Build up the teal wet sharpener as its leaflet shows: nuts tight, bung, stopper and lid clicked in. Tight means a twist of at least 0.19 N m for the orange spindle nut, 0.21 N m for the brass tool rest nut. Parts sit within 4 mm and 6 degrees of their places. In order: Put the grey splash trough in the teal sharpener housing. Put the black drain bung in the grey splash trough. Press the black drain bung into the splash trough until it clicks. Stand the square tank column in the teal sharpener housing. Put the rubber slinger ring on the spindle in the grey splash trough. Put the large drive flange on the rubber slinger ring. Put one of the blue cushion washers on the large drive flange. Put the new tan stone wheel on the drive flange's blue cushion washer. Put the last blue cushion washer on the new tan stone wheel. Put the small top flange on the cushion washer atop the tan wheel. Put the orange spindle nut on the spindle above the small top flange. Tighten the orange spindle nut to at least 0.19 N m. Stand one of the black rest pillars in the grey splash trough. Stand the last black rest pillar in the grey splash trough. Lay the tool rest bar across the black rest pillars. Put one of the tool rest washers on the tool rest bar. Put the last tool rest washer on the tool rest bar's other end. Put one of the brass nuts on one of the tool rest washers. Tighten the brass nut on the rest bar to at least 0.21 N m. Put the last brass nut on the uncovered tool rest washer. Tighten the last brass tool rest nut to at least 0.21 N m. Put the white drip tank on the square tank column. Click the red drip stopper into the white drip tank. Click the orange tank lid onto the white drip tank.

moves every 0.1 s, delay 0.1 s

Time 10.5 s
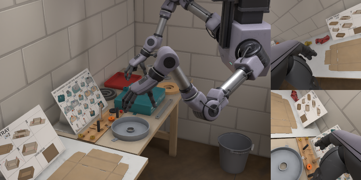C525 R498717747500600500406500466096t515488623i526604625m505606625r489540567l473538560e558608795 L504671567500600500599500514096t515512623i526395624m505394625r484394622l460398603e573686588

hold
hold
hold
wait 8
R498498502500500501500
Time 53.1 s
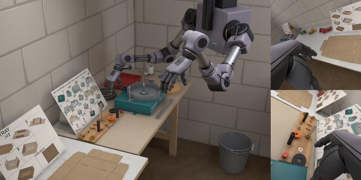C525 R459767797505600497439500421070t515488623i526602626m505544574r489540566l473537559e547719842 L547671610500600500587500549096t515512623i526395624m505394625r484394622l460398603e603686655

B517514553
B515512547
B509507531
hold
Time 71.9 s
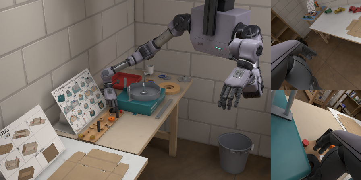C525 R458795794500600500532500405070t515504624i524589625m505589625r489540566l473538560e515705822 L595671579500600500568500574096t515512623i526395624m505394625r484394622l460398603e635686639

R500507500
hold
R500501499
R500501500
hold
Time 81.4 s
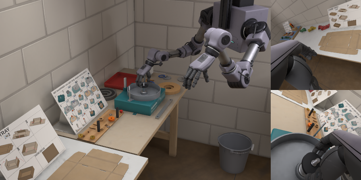C525 R510766823500600495420497440051t515513624i523579626m505579625r488543555l472541551e601717877 L567671623500600500589500546096t515512623i526395624m505394625r484394622l460398603e626686666

R501521500
R501517500
R500510500
R500505500
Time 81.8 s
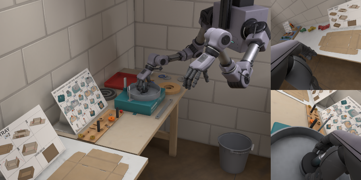C525 R510773823500600495420497440051t515513625i523579625m505579625r488543555l472541551e603720873 L567671623500600500589500546096t515512623i526395624m505394625r484394622l460398603e626686666

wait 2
Rt501510499i500495499m500496499
Rt500503500i500498500m500499500
Rt500499500i500501500m500501500
hold
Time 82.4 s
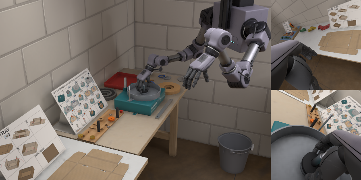C525 R510774823500600495420497440052t515513625i523580625m505580625r488543555l472541551e603720873 L567671623500600500589500546096t515512623i526395624m505394625r484394622l460398603e626686666

Rt500499500i500501500m500501500
Rt500499500i500501500
Rt500497500i500503500m500503500
Rt500494500i501506500m500506500r500499503l500499502
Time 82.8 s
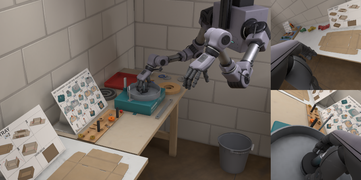C525 R510774823500600495420497440055t515511625i524581625m505581625r488543555l472541551e603720873 L567671623500600500589500546096t515512623i526395624m505394625r484394622l460398603e626686666

Rt500495500r500497506l501498505
Rr500497507l501498506
R500499500r500498506l500498505
R500493500r500500505l500499504
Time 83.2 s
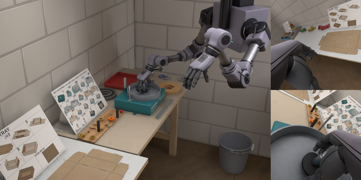C525 R510774823500600495420497440066t515506625i524587625m505587625r489540562l473538556e603720873 L567671623500600500589500546096t515512623i526395624m505394625r484394622l460398603e626686666

R500485500
R501478497500502499500
R503475492501504499500r500500501
R510478479501505500500
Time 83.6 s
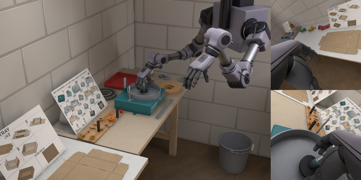C525 R510767823500600496419498442066t515506625i524587625m505587625r489540565l473538559e602719875 L567671623500600500589500546096t515512623i526395624m505394625r484394622l460398603e626686666

R518482467501506500500
R524487460501507500500
R526491459501506500500
R525496463501505500500
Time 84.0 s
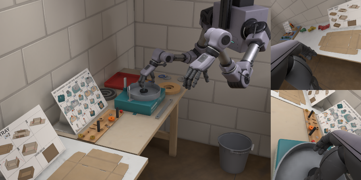C525 R518759809500600497414498449066t515506625i524587625m505587625r489540566l473538559e613729853 L567671623500600500589500546096t515512623i526395624m505394625r484394622l460398603e626686666

R522498467501504500500
R516498475500503500500
R511498483500502499500
R505499492
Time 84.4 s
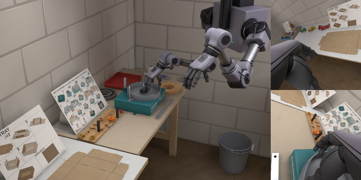C525 R527758797499600497411498454066t515506625i524587625m505587625r489540566l473538559e622732832 L567671623500600500589500546096t515512623i526395624m505394625r484394622l460398603e626686666

hold
hold
hold
hold
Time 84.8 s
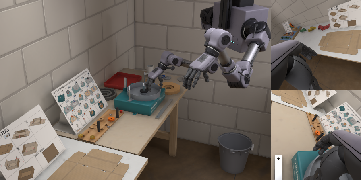C525 R528758795500600498411499455066t515506625i524587625m505587625r489540566l473538559e623732831 L567671623500600500589500546096t515512623i526395624m505394625r484394622l460398603e626686666

B498499494
B494497483
B488495469
B483493457
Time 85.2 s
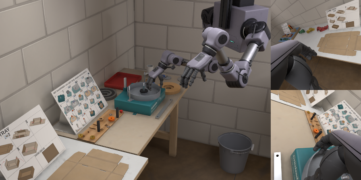C525 R530758803500600498409499459066t515506625i524587625m505587625r489540566l473538559e626732834 L561671629500600500591500541096t515512623i526395624m505394625r484394622l460398603e622685670

B479491447
B476489439
B473488431
B471488427
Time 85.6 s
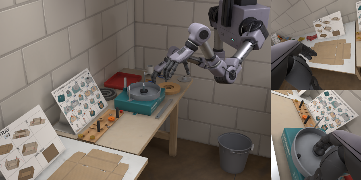C525 R542758833500600497403499476066t515506625i524587625m505587625r489540566l473538559e643732846 L542671656501600500597499525096t515512623i526395624m505394625r484394622l460398603e609685685

B470488424
B469488421
B470488423
B472489427
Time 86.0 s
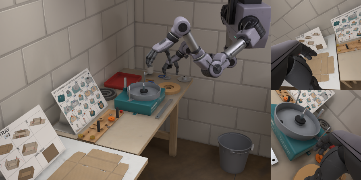C525 R569758870499600497400499501066t515506625i524587625m505587625r489540566l473538559e666732856 L524671699501600500600499499096t515512623i526395624m505394625r484394622l460398603e597685707

B474490434
B477491442
B481492451
B485493461
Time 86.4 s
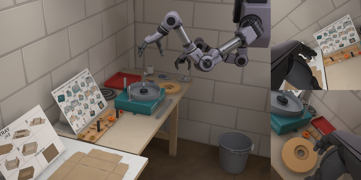C525 R591758889499600498402499518066t515506625i524587625m505587625r489540566l473538559e686732860 L518671728501600500599499483096t515512623i526395624m505394625r484394622l460398603e591685726

B490495473
B495497486
hold
R499500499
